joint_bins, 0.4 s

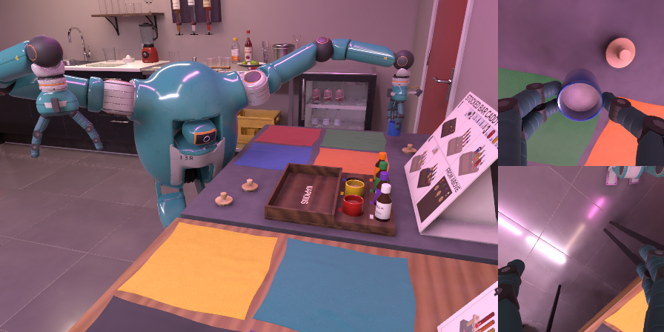R joints 127 119 -74 128 118 -103 -50, 328 -380 192, 0 0 -100, 0 100 0, 126, tips 0 -75 146, 12 74 147, -12 74 147. L joints 92 127 -91 68 -60 80 -67, 265 750 97, 0 1 -100, 89 -45 0, 42, tips 0 30 145, 12 -29 146, -12 -29 147. Torso joints 376. Base. Camera 1298 -259 485, -86 33 -38, 37 93 -2

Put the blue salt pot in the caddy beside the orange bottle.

128 128 128 128 128 128 128 255 128 128 128 128 128 128 128 128 128 121 141 150 185 118 121 165 55 128 128 128 128 128 128 128 128 128 128 128 128 128
